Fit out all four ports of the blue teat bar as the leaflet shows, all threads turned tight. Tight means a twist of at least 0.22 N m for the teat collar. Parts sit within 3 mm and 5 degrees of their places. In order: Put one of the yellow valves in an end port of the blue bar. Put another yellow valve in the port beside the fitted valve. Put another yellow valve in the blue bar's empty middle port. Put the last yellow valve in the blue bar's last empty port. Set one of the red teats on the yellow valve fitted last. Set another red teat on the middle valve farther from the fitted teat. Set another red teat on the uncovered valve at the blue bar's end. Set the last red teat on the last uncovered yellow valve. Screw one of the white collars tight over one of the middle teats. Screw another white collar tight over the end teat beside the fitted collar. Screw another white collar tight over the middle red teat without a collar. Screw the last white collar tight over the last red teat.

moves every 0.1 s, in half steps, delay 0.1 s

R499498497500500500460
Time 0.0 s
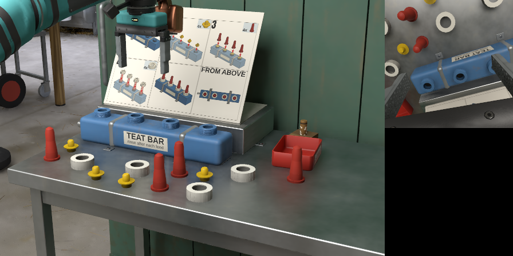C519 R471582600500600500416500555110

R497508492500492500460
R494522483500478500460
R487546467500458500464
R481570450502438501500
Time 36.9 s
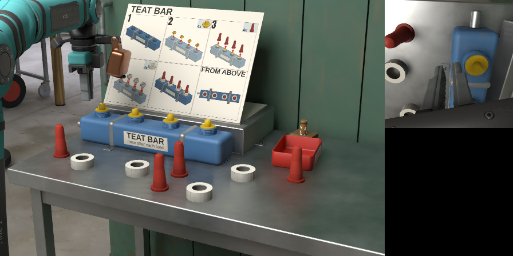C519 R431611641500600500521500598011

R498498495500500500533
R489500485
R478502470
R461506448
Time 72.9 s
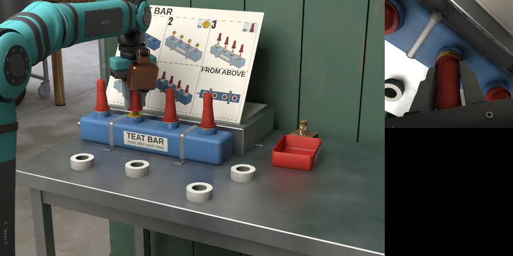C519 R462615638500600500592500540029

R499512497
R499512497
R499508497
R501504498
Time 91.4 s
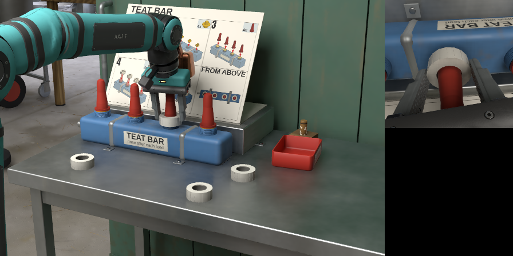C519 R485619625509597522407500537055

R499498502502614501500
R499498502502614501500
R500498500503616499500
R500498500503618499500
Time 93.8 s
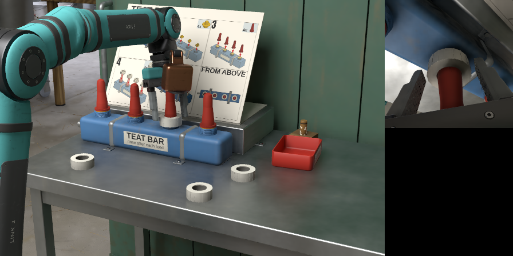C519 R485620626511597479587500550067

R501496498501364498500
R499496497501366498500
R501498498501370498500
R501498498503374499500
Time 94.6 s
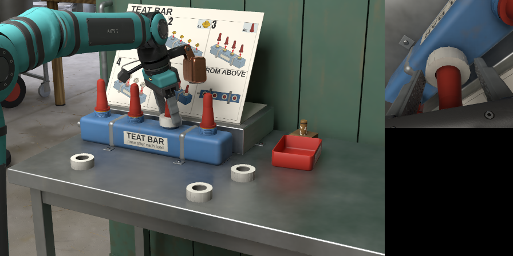C519 R485619626520597512449500586067

R501498498503388499500
R501496498503388499500
R501496498500386500500
R499498497500384500500
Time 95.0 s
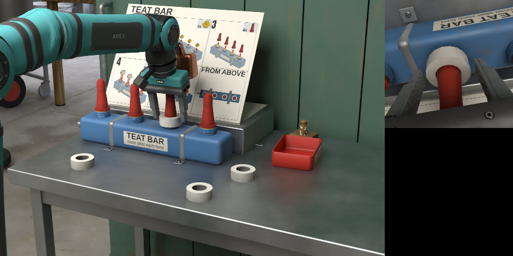C519 R485620626508597523406500533067

R499498497500384500500
R499498497500382500500
R498498499500378500500
R500498500499374502500
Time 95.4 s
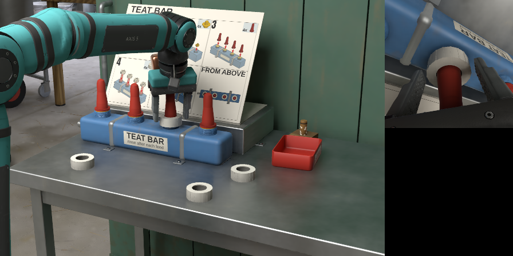C519 R485620626491597522407500462067

R501498498499370502500
R501498498499368502500
R498498499500364500500
R496498499500360500500
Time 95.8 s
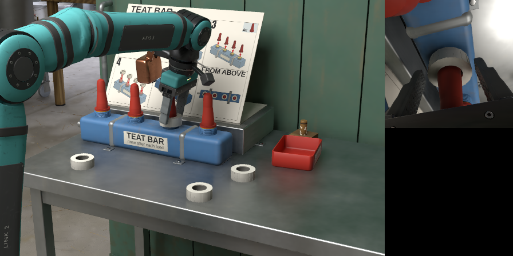C519 R485620626478597509462500407067

R498498499500356500500
R499498497498356499500
R499498497498364499477
R498496499498404499500
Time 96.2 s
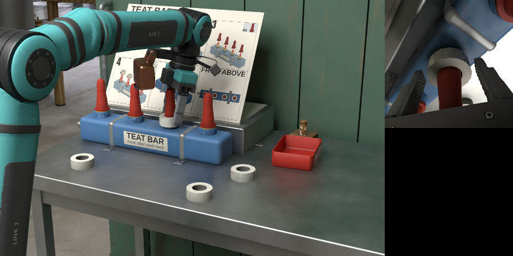C519 R485620626479597489547501412067

R499498497498458499500
R498498499498534499500
R498498499498594499500
R499498497498632499500
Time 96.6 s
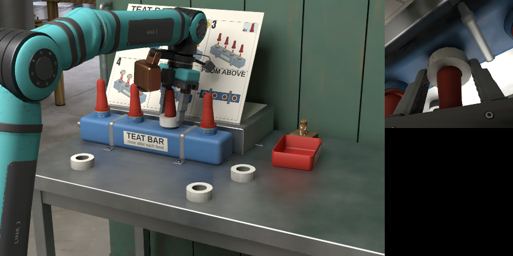C519 R485620626481597486561500420055

R499498497500644500500
R498498499499642502500
R498498499499640502500
R498498499499636502500
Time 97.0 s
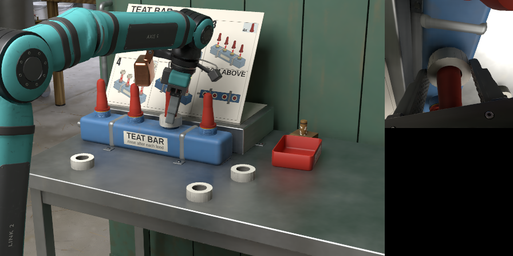C519 R485620626477597505479500402055

R498498499500634500500
R498498499499630502500
R497498501499626502500
R497498501499622502500
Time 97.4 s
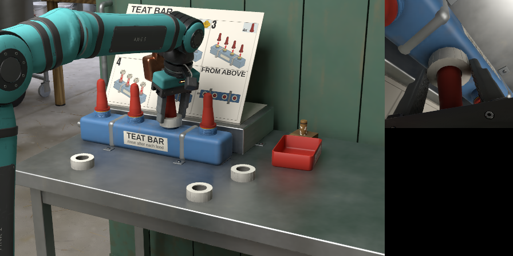C519 R485620625488597521414500449055

R497498501500618500500
R497498501502616501500
R499498502502614501500
R499498502502612501500
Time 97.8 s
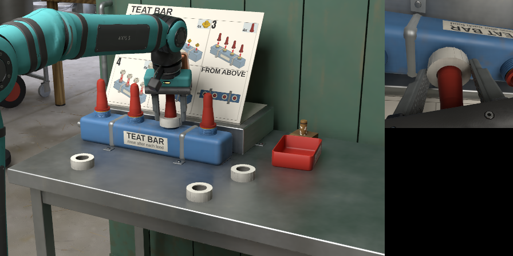C519 R485620625505597523402500519055

R499498502502612501500
R499498502502614501500
R499498502502614501500
R500498500503616499500
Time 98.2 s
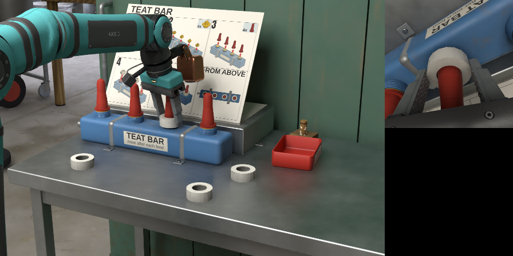C519 R485620625519597515437500578055

R500498500501618498500
R500498500501622498500
R500498500500626500500
R500498500500628500500
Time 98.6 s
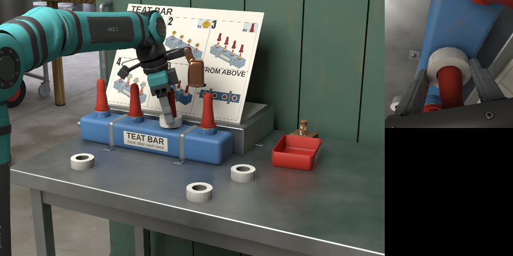C519 R485620626524597498506500600055

R500498500501632498500
R500498500501636498500
R501498498500640500500
R501498498500642500500
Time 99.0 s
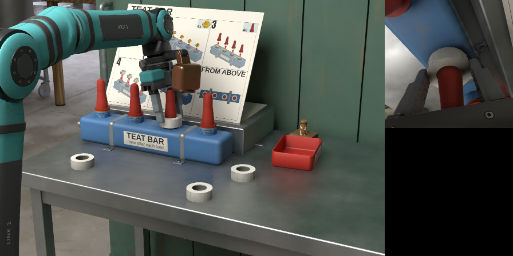C519 R485620626515597481577500564055

R501498498500644500500
R501498498500636500500
R501498498498596499500
hold
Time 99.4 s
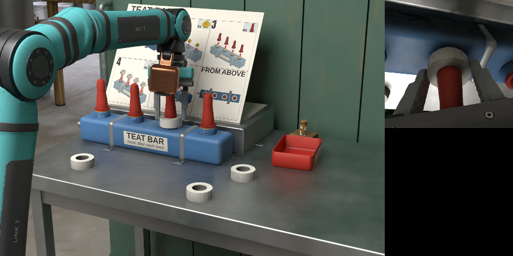C519 R485620626496597477599500484055

hold
hold
hold
R498498499500456500512
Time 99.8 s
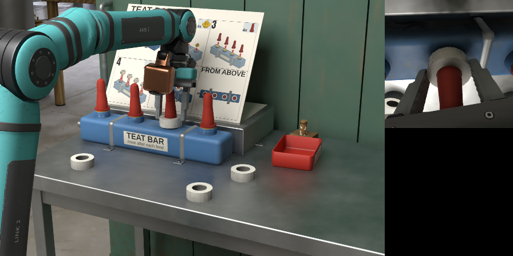C519 R485620626493597477596500473055

R498498499501412498500
R498498499501378498500
R499496497501370498500
R499496497500368500500
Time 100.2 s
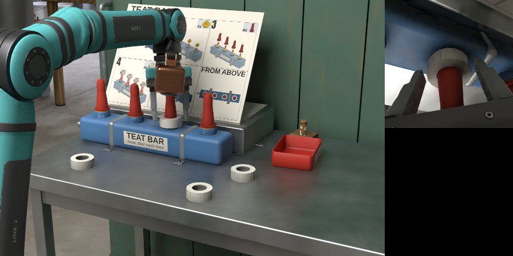C519 R485620626506597477597500524067

R499496497500368500500
R498498499501368498500
R499496497501370498500
R501496498501372498500
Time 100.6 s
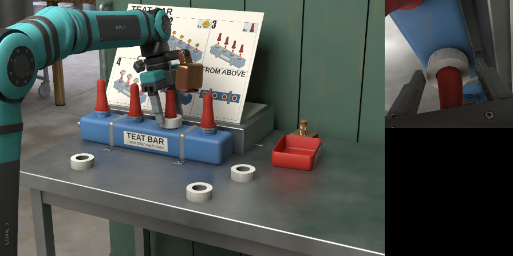C519 R485620626521597488549500587067

R501496498500374500500
R501498498502376501500
R501498498502378501500
R499498497503382499500
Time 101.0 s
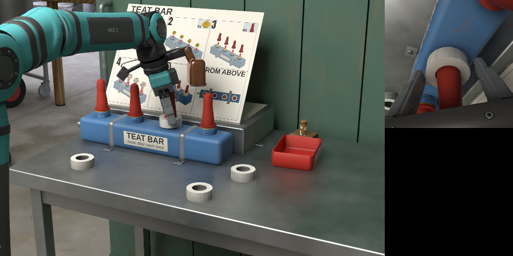C519 R485620626523597506474501597067

R499496497503384499500
R499498497503386499500
R501496498502386501500
R501498498500386500500
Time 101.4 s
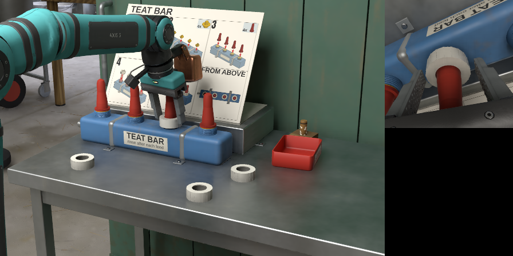C519 R485620626513597520417500556067

R500498500500386500500
R499498497500386500500
R499496497502384501500
R499496497502380501477
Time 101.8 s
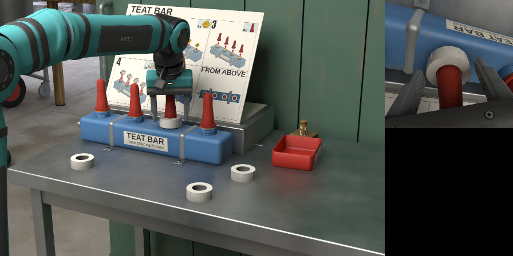C519 R485620626498597524401500489067

R498498499500406500500
R498498499500448500500
R498498499500510500500
R500498500500568500500
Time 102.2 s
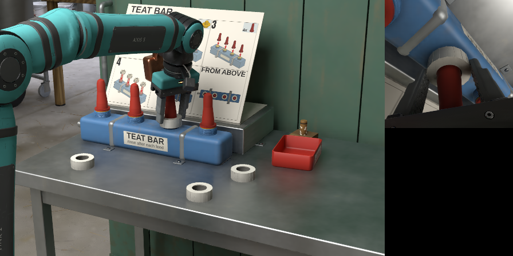C519 R485620626486597520418500443055

R500498500500604500500
R498498499500616500500
R498498499500616500500
R498498499502614501500
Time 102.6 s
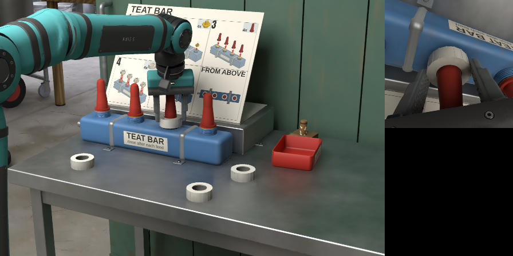C519 R485620626500597524400500498055

R498498499502614501500
R498498499502614501500
R498498499502614501500
R498498499502614501500
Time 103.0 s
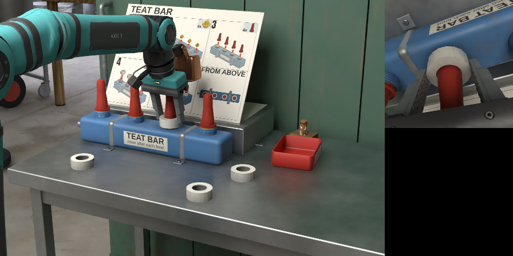C519 R485620626515597518422500563055

R498498499502616501500
R498498499500618500500
R498498499500622500500
R498498499500624500500
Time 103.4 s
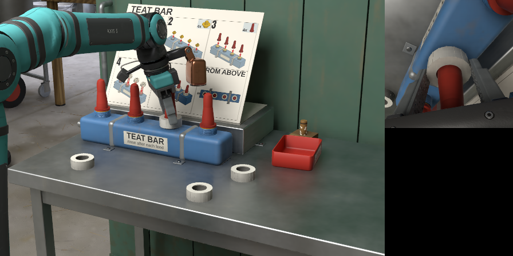C519 R485620626524597504483500598055

R498498499500628500500
R498498499500632500500
R498498499501634498500
R500498500500626500500
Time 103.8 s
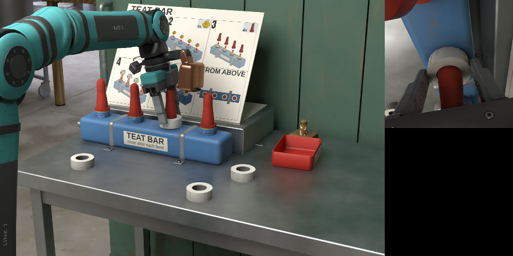C519 R485620626520597487556500583056

R501498498500610500500
R501498498500592500500
R501498498500574500500
R498498499500558500500
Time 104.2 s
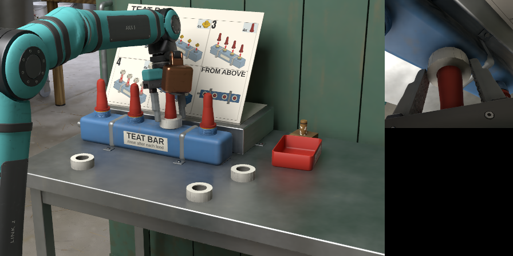C519 R485620626508597477594500535056

R499498497500544500500
R499498497500528500500
hold
hold
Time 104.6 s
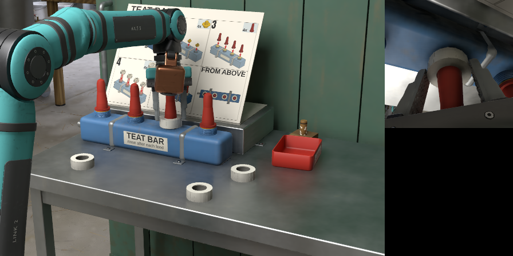C519 R485620626503597476599500513055

hold
R499498497500530500500
R499498497500556500500
R499498497500568500500
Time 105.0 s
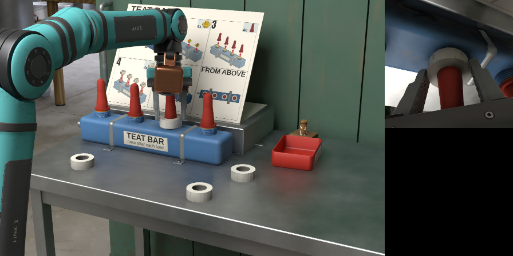C519 R485620626501597476600500505055

R499498497500560500500
R498498499500538500500
hold
hold
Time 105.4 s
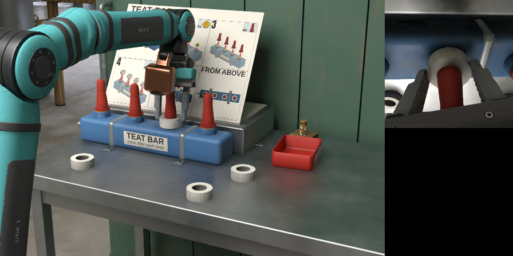C519 R485620626494597476597500476055

hold
R499498497500462500512
R499498497500420500500
R499496497500386500500
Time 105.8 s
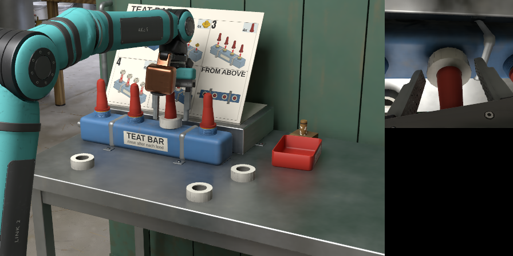C519 R485620626497597476599500487067

R498496499500384500477
R498496499500418500500
R499498497501462498500
R498498499502514501500
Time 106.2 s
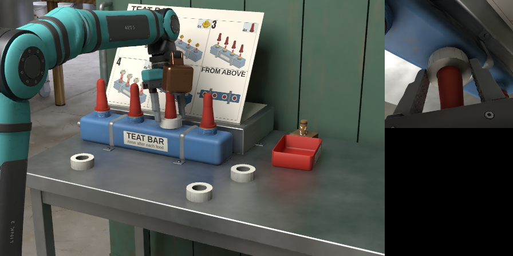C519 R485620626511597478589500545055

R501498498502548501500
R500498500500562500500
R501498498500560500500
R499498497500540500500
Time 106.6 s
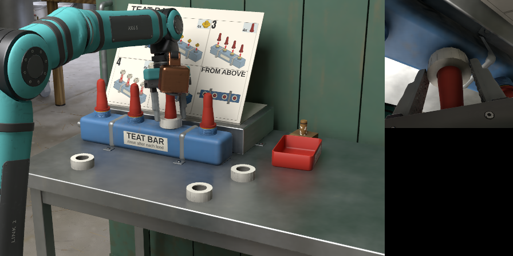C519 R485620626506597476597500525056

hold
R499498497500510500500
hold
hold
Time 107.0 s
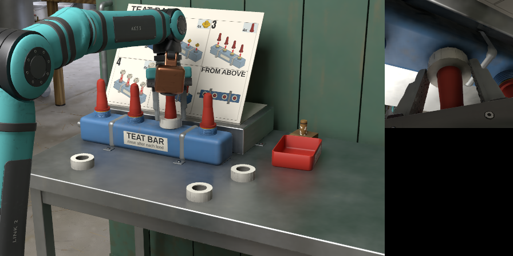C519 R485620626503597476599500513055

R499498497500504500519
hold
hold
hold
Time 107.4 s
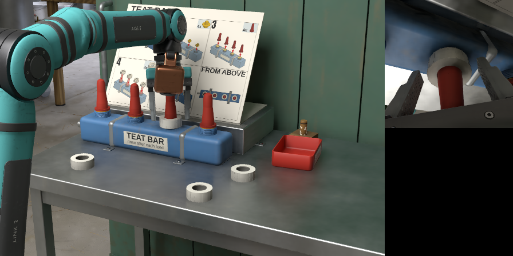C519 R485620626503597476599500512074

hold
hold
R501474498500484500500
R501446498500466500500
R501408498500440500500
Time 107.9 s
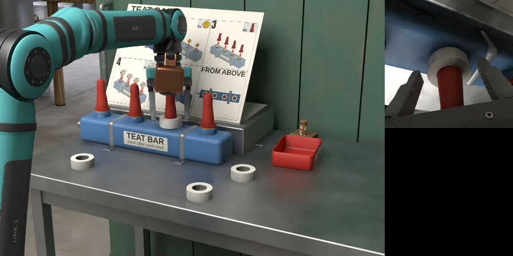C519 R485620626503597476599500513074

R506388491500424500500
R530396467501412498500
R561420438501410498500
R585446416500408500500
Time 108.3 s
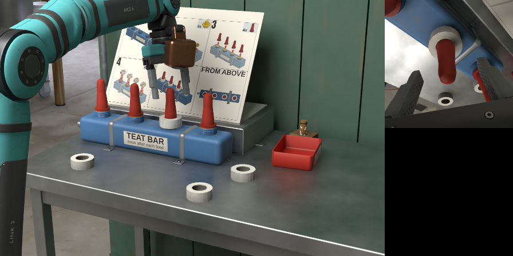C519 R487603624513597479585500553074

R595460408500408500500
R596470405500408500500
R596474405501410498500
R597482403501410498500
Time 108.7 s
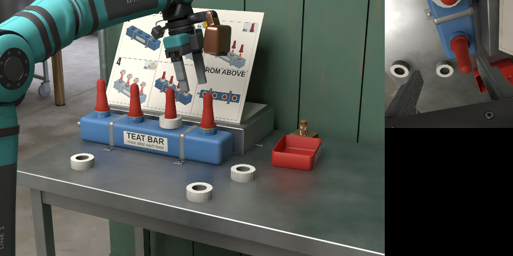C519 R502595609521597489543501590074

R596496405501408498500
R592524410501408498500
R581556420501408498500
R560590440501410498500
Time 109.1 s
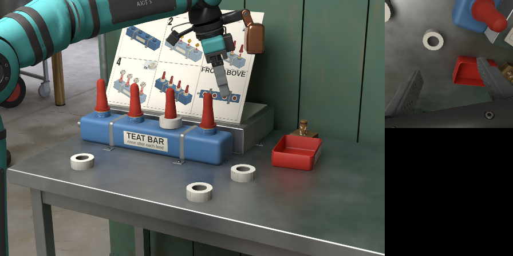C519 R519594593523597503488500599074

R539614462501408498500
R519628480501408498500
R506628490501412498500
R500610496500424500500
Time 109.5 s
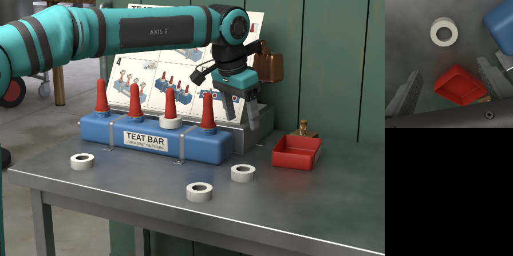C519 R528612585518597515437500577074

R498584499500442500500
R498548499500466500500
hold
hold
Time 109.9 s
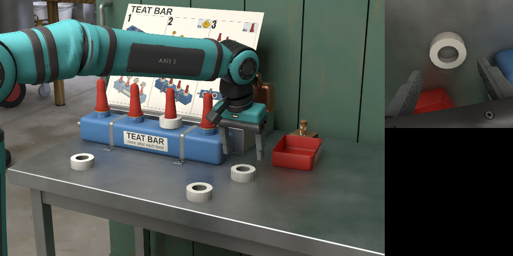C519 R528629584511597521412500548074

hold
hold
R496512499
R496524499
R496536499
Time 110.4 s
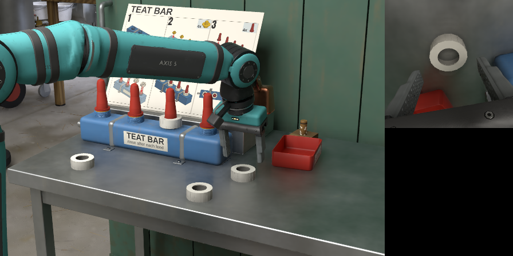C519 R528630584511597521411500546074

R498534499
R498530499
R498520499
R498512499
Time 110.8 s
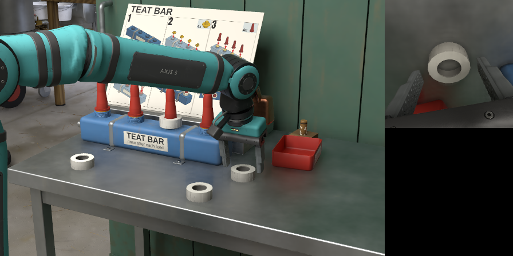C519 R528637584511597521411500547074

hold
R498502499
hold
hold
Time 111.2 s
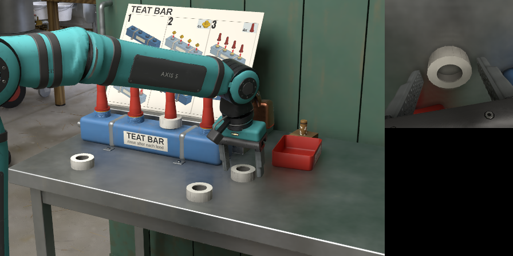C519 R528639584511597521411500547074

hold
R498496499500498500474
hold
hold
hold
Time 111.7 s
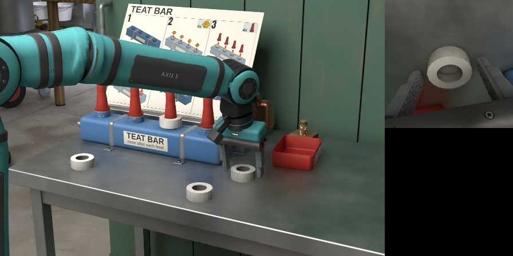C519 R528639584511597521411500546074

hold
hold
hold
R496498499502502501492
hold
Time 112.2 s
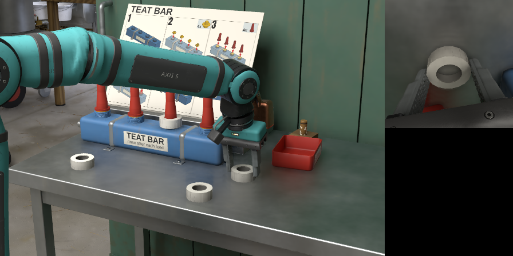C519 R528639584511597521411500546055

hold
R498498499
hold
R498496499
R498482499
R498460499501496498500
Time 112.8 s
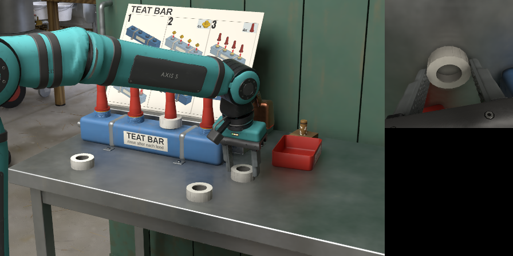C519 R528639584510597522411499547055

R498430499501478498500
R497404501501452498500
R496388505500420500500
R492380510500394500500
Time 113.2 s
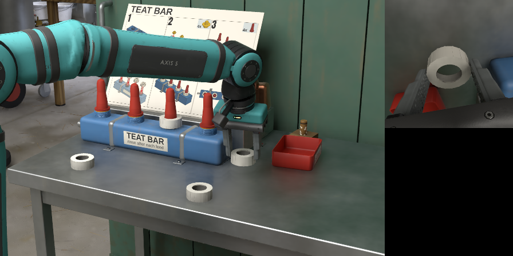C519 R528626584508597523405500530055

R486380520500378500500
R477382532500372500500
R464392548499370502500
R454402561499370502500
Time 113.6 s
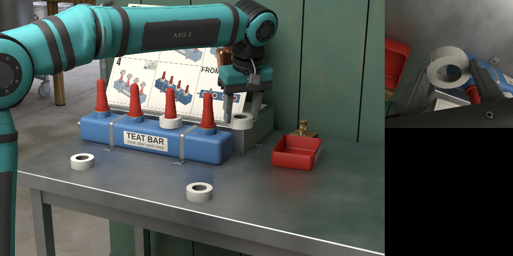C519 R526606588491597522409501458055

R446420577499370502500
R440434586499370502500
R436454591499370502500
R437472589499374502500
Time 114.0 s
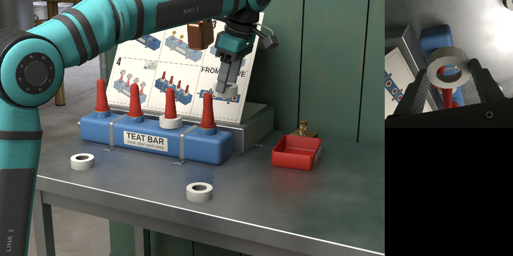C519 R517592602478597508466500406055

R449498568500394500500
R466516542500418500500
R482518519500452500500
hold
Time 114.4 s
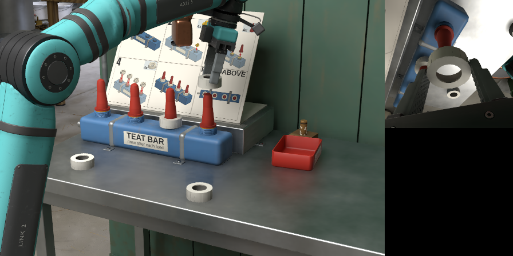C519 R509592613477597493527500404055

hold
hold
hold
R499516497
R497536497
